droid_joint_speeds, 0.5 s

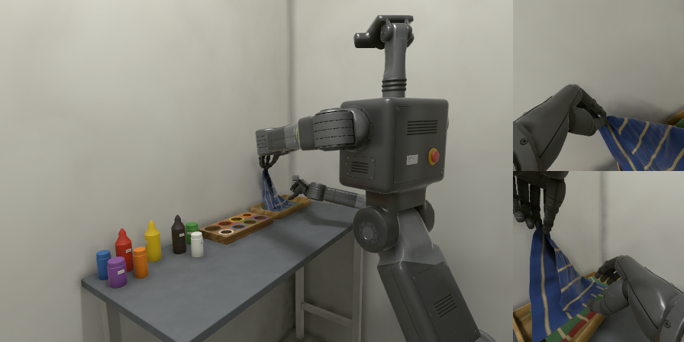R joints 19 5 -36 88 -57 -58 111, 589 -102 101, 80 14 -59, 50 -70 51, 45, tips 15 17 125, 21 77 126, 4 77 126, -13 77 122, -28 79 109. L joints 82 -1 -90 58 18 -71 85, 690 -29 231, 46 10 -88, -87 -18 -47, 0, tips 14 -40 124, 22 -51 126, 4 -49 124, -12 -50 121, -27 -49 109. Torso joints 391. Base. Camera -572 827 448, 84 -53 -16, -54 -84 -3

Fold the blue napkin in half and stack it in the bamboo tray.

[0.12, -0.17, -0.13, -0.21, -0.10, -0.34, 0.35, 0.53, 0.000, 0.000, 0.000, 0.000, 0.000, 0.000, 0.000, 0.000, 0.000, 0.000, 0.000, 0.000, 0.000, 0.000, 0.000, 0.02, 0.00, 0.01, 0.02, 0.01, -0.01, -0.01, 1.00, 0.000, 0.000, 0.000, 0.000, 0.000, 0.000, 0.000, 0.000, 0.000, 0.000, 0.000, 0.000, 0.000, 0.000, 0.000, 0.000, 0.000, 0.000, 0.000]
